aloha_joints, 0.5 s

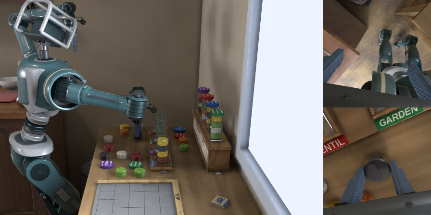R joints 79 49 -89 112 -100 85 -78, 416 -188 37, 1 0 -100, -62 -79 -1, 42. L joints 13 135 32 115 -28 102 -139, 241 257 414, 0 0 -100, 0 -100 0, 110. Torso joints 398. Base. Camera -446 -1796 761, 50 81 -31, 85 -52 2
[0.228, 2.364, 0.561, 1.999, -0.489, 1.788, -2.432, 1.00, 1.379, 0.849, -1.562, 1.958, -1.743, 1.488, -1.362, 0.38, 0.398, 0.000, 0.000, 0.000]

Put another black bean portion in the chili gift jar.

[0.228, 2.364, 0.562, 1.999, -0.489, 1.788, -2.432, 1.00, 1.540, 0.933, -1.435, 1.985, -1.546, 1.673, -1.425, 0.37, 0.398, 0.000, 0.000, 0.000]
